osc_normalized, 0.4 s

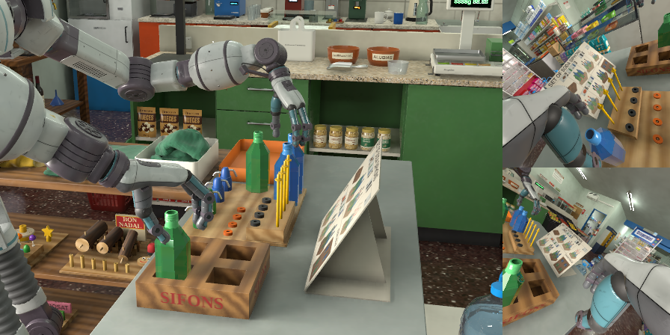R 481 -446 255, 30 10 -95, 89 32 32, 49, tips 22 23 153, 30 93 154, 6 93 154. L 763 269 224, 0 1 -100, -52 85 0, 87, tips 22 -4 153, 34 -111 155, 9 -111 155. Camera 538 -1571 743, 6 95 -32, 100 -6 1

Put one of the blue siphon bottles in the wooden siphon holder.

[0.000, 0.000, 0.000, 0.000, 0.000, 0.000, 0.17, 0.000, 0.000, 0.000, 0.000, 0.000, 0.000, 0.000, 0.000, 0.000, 0.000, 0.001, -0.383, -0.006, -0.001, 0.000, -0.46, 0.000, 0.000, 0.000, 0.000, 0.000, 0.000, 0.000, 0.000, 0.000]
